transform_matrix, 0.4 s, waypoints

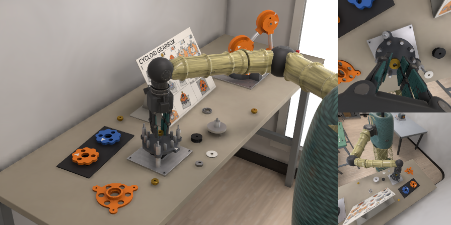R 749 -92 968, 1 1 -100, -55 -84 -1, 25. Base. Camera -121 1034 1888, 51 -69 -51, -80 -60 1
matrix: 0.838 -0.545 0.012 0.749 -0.545 -0.838 0.007 -0.092 0.006 -0.012 -1.000 0.968; gripper: 0.025
base: 0.000 0.000 0.000

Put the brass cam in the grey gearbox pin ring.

matrix: 0.833 -0.553 0.006 0.751 -0.553 -0.833 0.003 -0.093 0.004 -0.006 -1.000 0.955; gripper: 0.000
base: 0.000 0.000 -0.001
